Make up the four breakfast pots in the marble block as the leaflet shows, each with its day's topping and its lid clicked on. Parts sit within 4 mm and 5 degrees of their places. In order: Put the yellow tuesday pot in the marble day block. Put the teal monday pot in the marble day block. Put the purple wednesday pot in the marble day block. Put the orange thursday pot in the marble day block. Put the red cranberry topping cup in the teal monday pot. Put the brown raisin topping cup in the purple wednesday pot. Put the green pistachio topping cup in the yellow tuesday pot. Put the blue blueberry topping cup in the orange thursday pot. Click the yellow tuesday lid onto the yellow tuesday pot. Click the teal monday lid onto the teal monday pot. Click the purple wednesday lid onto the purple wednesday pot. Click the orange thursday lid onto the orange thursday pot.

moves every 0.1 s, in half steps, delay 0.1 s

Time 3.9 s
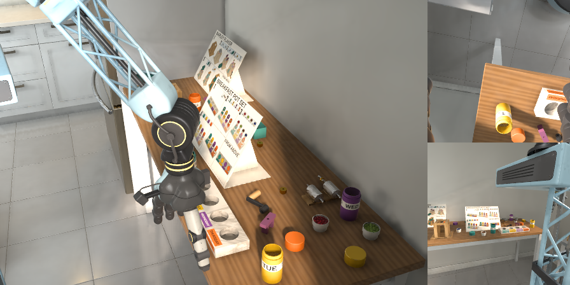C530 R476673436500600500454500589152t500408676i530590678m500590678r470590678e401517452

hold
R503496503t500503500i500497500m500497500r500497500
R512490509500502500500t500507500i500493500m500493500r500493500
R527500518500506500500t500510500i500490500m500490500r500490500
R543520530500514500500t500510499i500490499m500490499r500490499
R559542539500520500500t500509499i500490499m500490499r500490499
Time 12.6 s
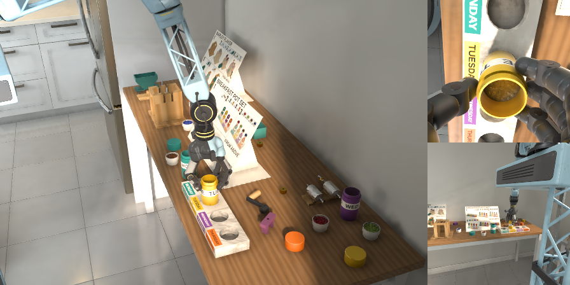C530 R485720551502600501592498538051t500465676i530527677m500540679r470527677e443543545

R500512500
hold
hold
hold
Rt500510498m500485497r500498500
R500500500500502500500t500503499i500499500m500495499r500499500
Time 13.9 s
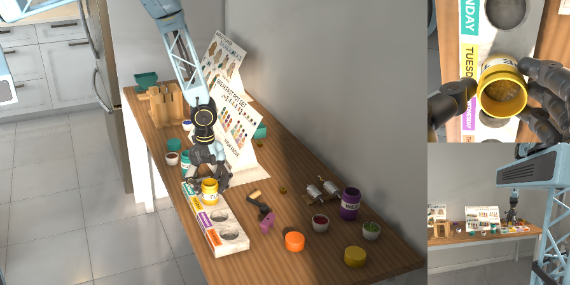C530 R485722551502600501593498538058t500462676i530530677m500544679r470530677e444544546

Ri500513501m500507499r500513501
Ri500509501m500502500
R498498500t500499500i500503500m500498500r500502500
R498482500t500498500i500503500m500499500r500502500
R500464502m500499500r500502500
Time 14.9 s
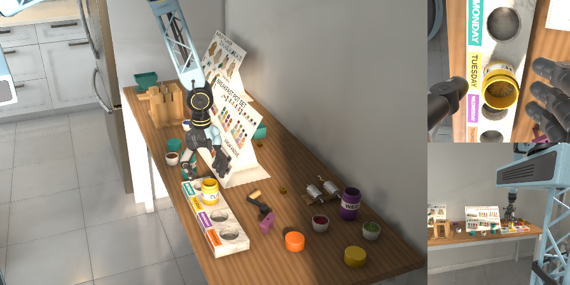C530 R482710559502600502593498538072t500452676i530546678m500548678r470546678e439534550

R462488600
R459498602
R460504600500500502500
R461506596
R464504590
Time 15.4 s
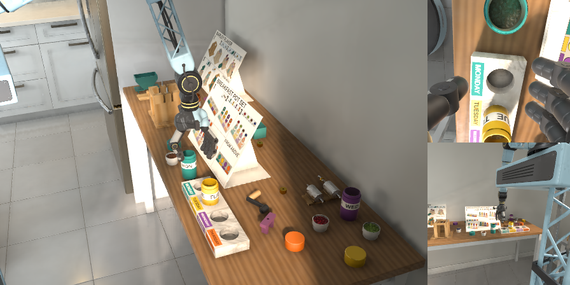C530 R471709585501600500592499538072t500452676i530546678m500547678r470546678e432531572

R469508577
R474512562500500502500
R483518541
R491522523
R496516509
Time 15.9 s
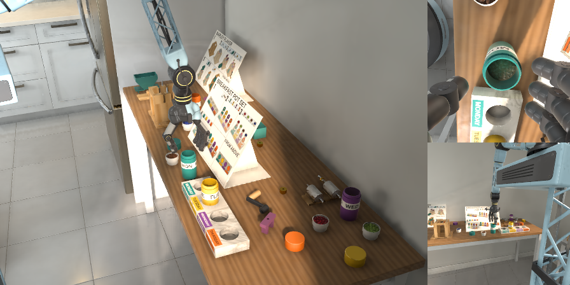C530 R465712602500600500592500538072t500452676i530546678m500547678r470546678e426534587

R500506502
hold
hold
hold
R500504500
R500508500
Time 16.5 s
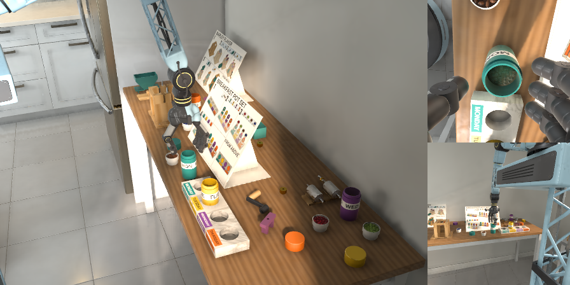C530 R464714603500600500592500538072t500452676i530546678m500547678r470546678e426536588

R500510500
R502510498
R500512498
R500512498
R500512500
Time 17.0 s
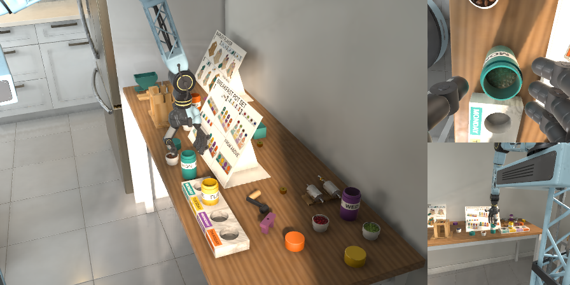C530 R465716603500600500592500538072t500452676i530546678m500547678r470546678e427539588

R500512500
R500510500
R500510500
R500510500
R500512500
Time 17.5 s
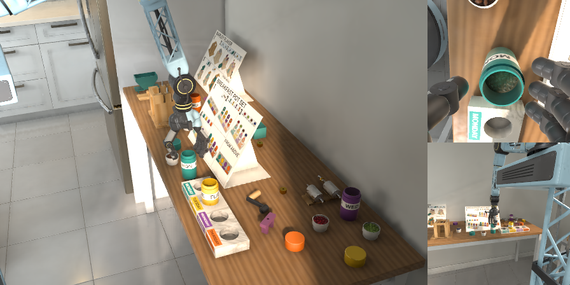C530 R465719603500600500592500538072t500452676i530546678m500547678r470546678e428541588

R500512500
R498512500
R500510500t500503500i500497500m500497500r500497500
R500510500t500506500i500494500m500494500r500494500
R500512498t500510500i500491500m500491500r500491500
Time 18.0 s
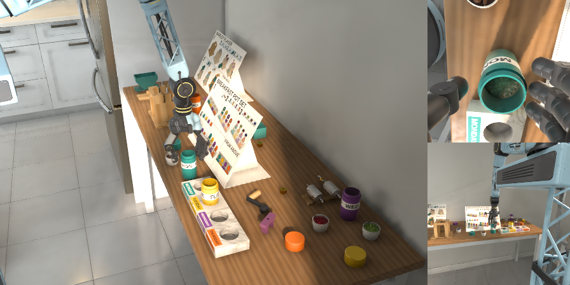C530 R465723603500600500592500538071t500452676i530546678m500546678r470546678e429544589

R500510498t500511500i500489500m500489500r500489500
R500506500t500503500i500499500m500499500r500499500
Rt500501500i500501500m500501500r500501500
Rt500506498i500500499m500498499r500500499
Rt500513497i500495499m500493499r500495499
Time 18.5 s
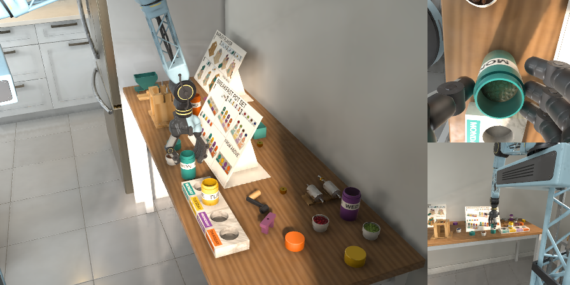C530 R465725603500600500592500538056t500460676i530538678m500540678r470538678e429546589

R500496500
R500476498t500514497i500492499m500489498r500492499
R501456494i500493499m500485497r500493499
R506442483i500494499m500484497r500494499
R513440468t500512498i500496500m500482497r500495500
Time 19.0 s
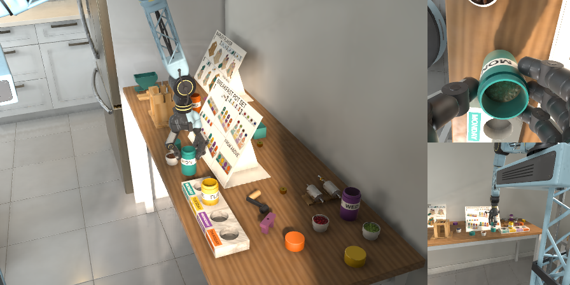C530 R465719602500600500592500538052t500466675i530529676m500541679r470530677e429542588

R527442442t500512497
R537446422t500513497m500481497
R540450412
R536458418
R534470430500502500500
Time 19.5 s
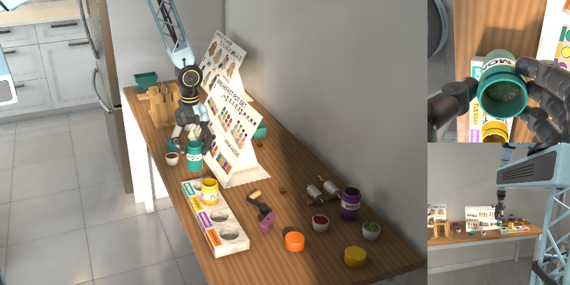C530 R473704584500600500592500538052t500466675i530527677m500541679r470528677e430529574

R527484442
R519500459
R511510476
R504510491
hold
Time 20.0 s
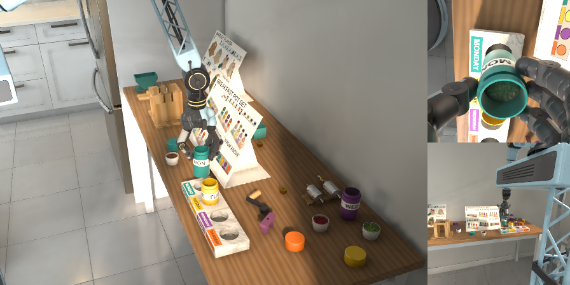C530 R479703573500600500593500537052t500466675i530527677m500541679r470528677e433527563

hold
R498502500
R496522499499500496500
R494544499500500492500
R494550499
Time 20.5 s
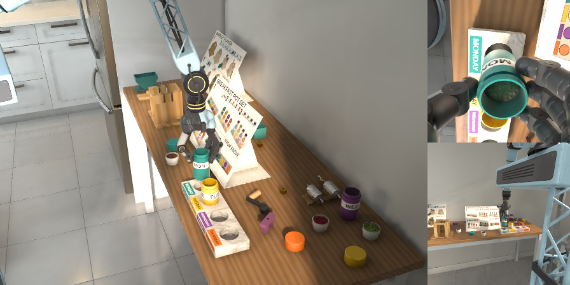C530 R478707572502600500593498537052t500466675i530527677m500541679r470528677e434529563

R498544500
R500532500
R500526500
R500524500
R500528500
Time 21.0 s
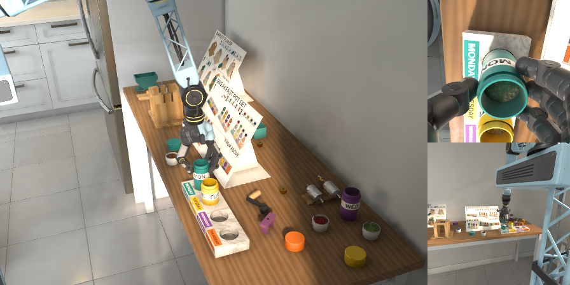C530 R478717572504600500593497537052t500466675i530527677m500541679r470528677e437538565

R500526500
R500520500
R498510500
hold
hold
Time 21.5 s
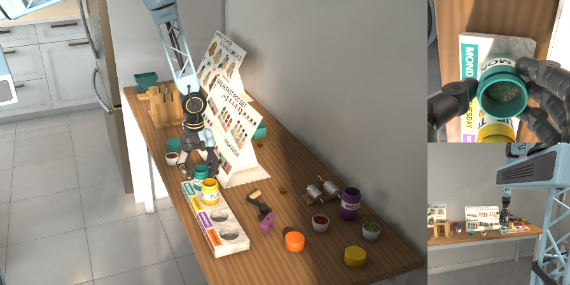C530 R478722572504600500593497537052t500466675i530527677m500541679r470528677e439543565

R500500500500502500500t500507499m500490499r500499500
Rt500499500i500499500m500499500r500499500
Ri500501500m500501500r500501500
hold
Rt500499500i500502500m500501500r500502500
Ri500502500m500501500r500502500
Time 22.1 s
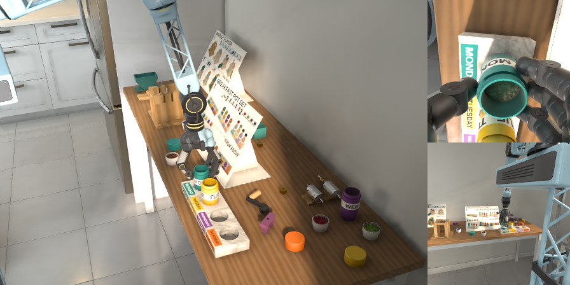C530 R478722572504600500593497537056t500464675i530528677m500543679r470529677e439543565

Rt500495500i500506500m500505500r500506500
Rt500490500i500513501m500507499r500513500
Rt500490500i500515501m500508499r500514500
Rm500504499
Rm500500499
R500490500
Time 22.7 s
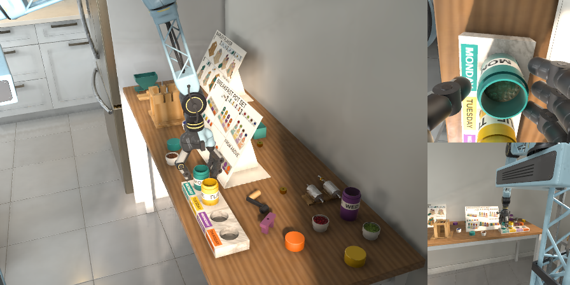C530 R478722572504600500593497537073t500454675i530543678m500551678r470543677e439543565

R500472500m500497500
R500454500i500501500
R498444498m500497500
R500436500
R500432500m500498500
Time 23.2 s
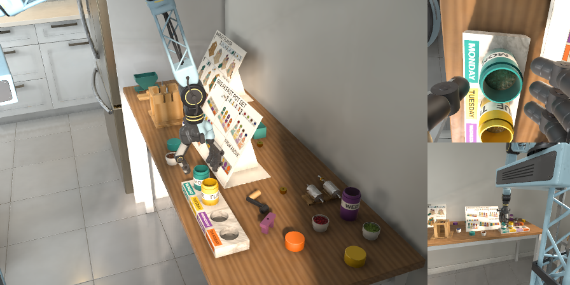C530 R478714572504600500593496537071t500453675i530545678m500547678r470545677e436535564

R500432500
R500436500
R500444500
R500452500
R500468500
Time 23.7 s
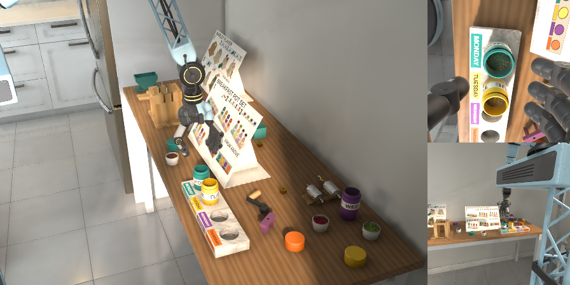C530 R478696572504600500593496537069t500453675i530545678m500546678r470545677e430521563

hold
hold
hold
hold
B501500500
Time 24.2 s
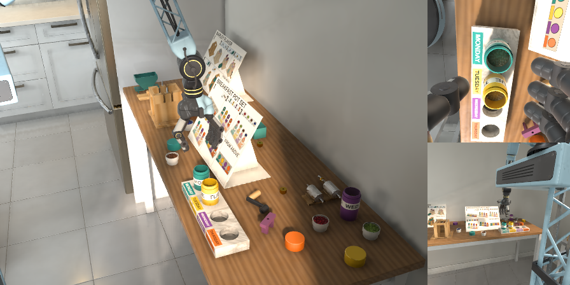C530 R478692572504600500593497537069t500453675i530545678m500546678r470545677e428518563

B507500497
R500500500 B517500492
B529500487
B539499482
B548499477
